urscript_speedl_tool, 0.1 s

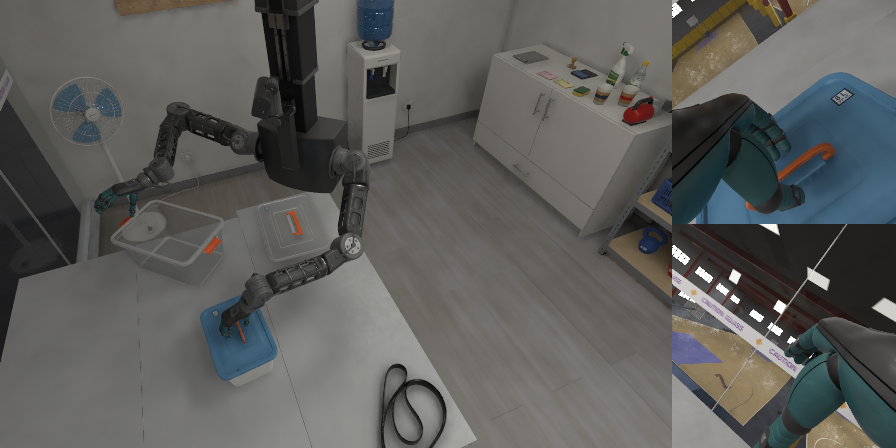R -826 968 1084, -51 74 -45, -53 -67 -51, 96, tips 15 -12 123, 21 106 124, 4 106 125, -13 107 122. L -382 1235 768, -2 100 5, 94 0 34, 41, tips 15 -17 124, 21 -74 125, 4 -73 125, -12 -74 122. Base. Camera 2159, -2 70 72, 100 3 0

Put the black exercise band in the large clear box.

speedl(in_tool([0.000, 0.000, 0.000, 0.00, 0.00, 0.00]), a=5) # right
rq_move(0) # right
set_thumb([0.000, 0.000, 0.000]) # right
set_index([0.000, 0.000, 0.000]) # right
set_middle([0.000, 0.000, 0.000]) # right
set_ring([0.000, 0.000, 0.000]) # right
speedl(in_tool([0.000, 0.000, 0.000, 0.00, 0.00, 0.00]), a=5) # left
rq_move(144) # left
set_thumb([0.000, 0.000, 0.000]) # left
set_index([0.000, 0.000, 0.000]) # left
set_middle([0.000, 0.000, 0.000]) # left
set_ring([0.000, 0.000, 0.000]) # left
set_base([0.000, 0.000, 0.00])
